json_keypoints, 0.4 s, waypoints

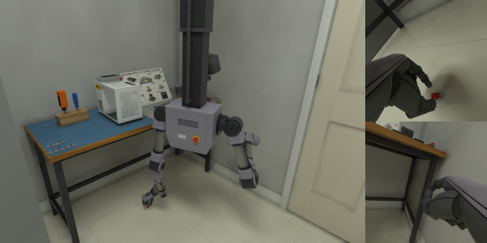R 418 -141 552, 13 60 -79, 75 46 47, 0, tips 33 78 95, 26 110 121, 5 40 64, -11 38 58, -27 36 55. L 48 397 34, 0 0 -100, 46 -89 0, 12, tips 15 -27 124, 22 -66 125, 5 -43 74, -11 -40 66, -27 -37 60. Base. Camera -1129 -444 1353, 84 38 -38, 42 -91 1
{"right": {"points": [403.0, -212.4, 647.4, 410.8, -145.3, 547.7, 425.9, -136.1, 557.1], "thumb": [32.6, 78.2, 94.8], "index": [26.4, 109.9, 121.2], "middle": [5.0, 40.1, 63.8], "ring": [-11.3, 37.8, 58.4], "little": [-26.8, 36.1, 54.7]}, "left": {"points": [48.6, 396.2, 153.6, 55.5, 382.3, 33.6, 40.9, 410.9, 33.7], "thumb": [14.8, -27.4, 124.1], "index": [22.1, -65.7, 125.4], "middle": [5.0, -43.4, 74.0], "ring": [-11.3, -40.1, 66.1], "little": [-27.0, -37.5, 59.6]}, "base": [0.0, 0.0, 0.000]}

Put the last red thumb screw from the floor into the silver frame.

{"right": {"points": [403.0, -212.3, 647.2, 410.9, -145.2, 547.5, 425.9, -136.0, 556.9], "thumb": [32.8, 78.2, 94.8], "index": [26.0, 110.0, 121.1], "middle": [5.0, 40.2, 64.0], "ring": [-11.1, 37.9, 58.3], "little": [-26.6, 35.4, 55.3]}, "left": {"points": [50.8, 389.6, 134.3, 56.2, 381.0, 13.6, 42.7, 409.9, 15.2], "thumb": [14.7, -27.6, 124.2], "index": [21.9, -65.0, 125.4], "middle": [5.0, -43.5, 73.7], "ring": [-11.4, -40.1, 65.8], "little": [-27.1, -37.5, 59.3]}, "base": [-0.2, 0.1, 0.000]}
